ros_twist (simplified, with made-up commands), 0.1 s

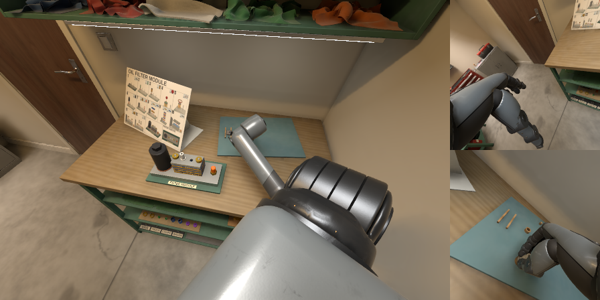R 410 -543 42, 1 0 -100, 59 -81 0, 5, tips 17 34 123, 24 53 125, 6 58 124, -13 40 60. L 542 272 254, 0 0 -100, -100 0 0, 96, tips 17 13 122, 29 -106 123, 6 -107 125, -18 -107 121. Base. Head -48 48. Camera 103 -59 624, 45 -50 -74, -74 -67 0

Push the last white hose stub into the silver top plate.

right_twist: {linear: {x: 0.001, y: 0.000, z: 0.044}, angular: {x: 0.00, y: 0.00, z: 0.00}}
right_gripper: {position: 0.000}
right_thumb: {thumb_x: 0.000, thumb_y: 0.000, thumb_z: 0.000}
right_index: {index_x: 0.000, index_y: 0.000, index_z: 0.000}
right_middle: {middle_x: 0.000, middle_y: 0.000, middle_z: 0.000}
right_ring: {ring_x: 0.000, ring_y: 0.005, ring_z: -0.010}
left_twist: {linear: {x: 0.000, y: 0.000, z: 0.000}, angular: {x: 0.00, y: 0.00, z: 0.00}}
left_gripper: {position: 0.096}
left_thumb: {thumb_x: 0.000, thumb_y: 0.000, thumb_z: 0.000}
left_index: {index_x: 0.000, index_y: 0.000, index_z: 0.000}
left_middle: {middle_x: 0.000, middle_y: 0.000, middle_z: 0.000}
left_ring: {ring_x: 0.000, ring_y: 0.000, ring_z: 0.000}
cmd_vel: {linear: {x: 0.000, y: 0.000}, angular: {z: 0.00}}
head: {pan: 0.00, tilt: 0.00}
